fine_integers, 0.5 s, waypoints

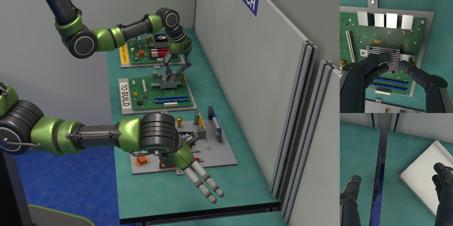R 696 -106 167, 60 13 -79, 52 -82 26, 126, tips 0 -75 146, 12 74 147, -12 74 147. L 440 564 72, -13 -6 -99, 90 40 -14, 17, tips 0 14 143, 12 -20 146, -12 -20 146. Base. Camera 806 -868 920, -21 79 -58, 96 27 2
69636,-10638,16674,27582,9281,9847,12610,0,-7485,14559,1151,7362,14674,-1151,7362,14674,44043,56362,7197,-16670,-25678,1907,1684,0,1359,14261,1152,-2024,14646,-1152,-2045,14628,0,0,0

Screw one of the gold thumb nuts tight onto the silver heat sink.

69752,-10463,16623,27574,9287,9812,12610,0,-7483,14560,1152,7360,14675,-1152,7360,14675,47328,57074,6209,-15031,-27021,1285,2633,0,2227,14513,1152,-2010,14650,-1152,-2028,14620,17,39,1
